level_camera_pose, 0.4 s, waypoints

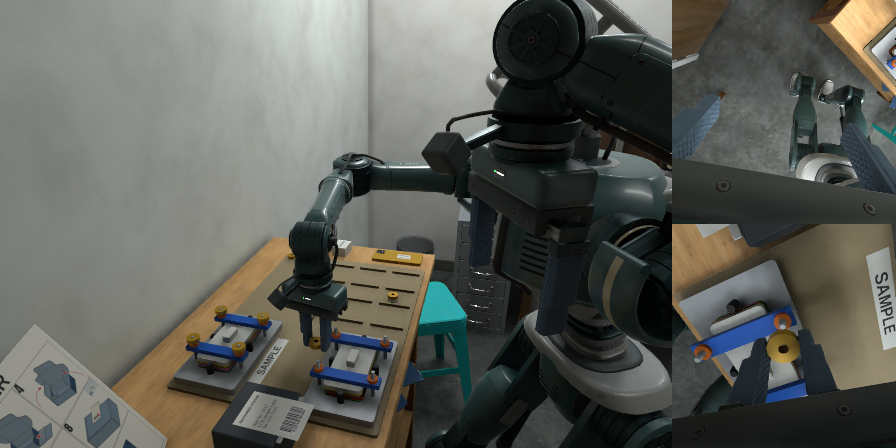R -52 523 688, 0 100 0, -89 0 46, 27. L 155 214 360, 0 100 0, -18 0 98, 110. Base. Camera 649, -1 39 92, 100 3 0
R487631422500600500411500546027 L539553340500600500482500598110 B500500500

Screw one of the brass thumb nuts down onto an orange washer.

R487638422500600500411500546024
